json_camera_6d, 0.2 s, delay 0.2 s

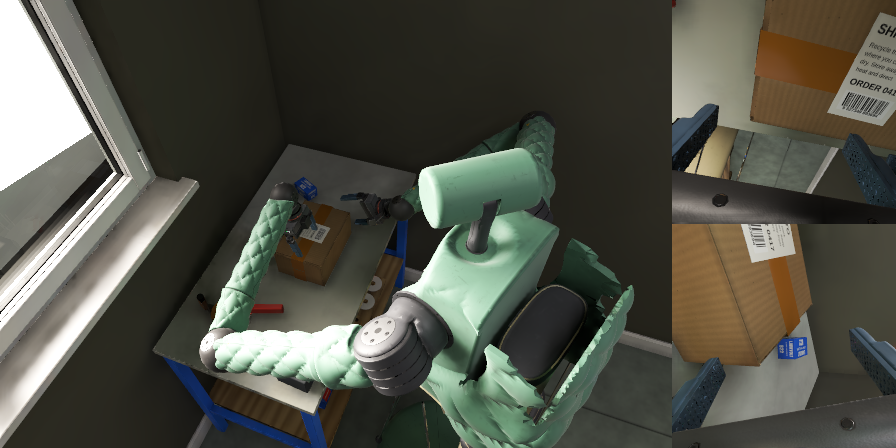R 55 -50 1887, -80 2 60, -44 -70 -57, 110. L -99 55 1763, 29 67 68, 39 -73 56, 110. Base. Camera 1597, -7 -63 -77
{"right": {"position": [0.055, -0.050, 1.887], "rotation": [-0.411, 0.718, -0.561, -0.443, -0.696, -0.566], "gripper": 0.110}, "left": {"position": [-0.099, 0.055, 1.763], "rotation": [-0.873, -0.100, 0.478, 0.389, -0.732, 0.559], "gripper": 0.110}, "base": [0.000, 0.000, 0.000]}

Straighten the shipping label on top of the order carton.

{"right": {"position": [0.074, -0.077, 1.908], "rotation": [-0.411, 0.719, -0.561, -0.444, -0.695, -0.566], "gripper": 0.110}, "left": {"position": [-0.134, 0.083, 1.705], "rotation": [-0.872, -0.097, 0.479, 0.390, -0.730, 0.562], "gripper": 0.110}, "base": [0.000, 0.000, 0.000]}
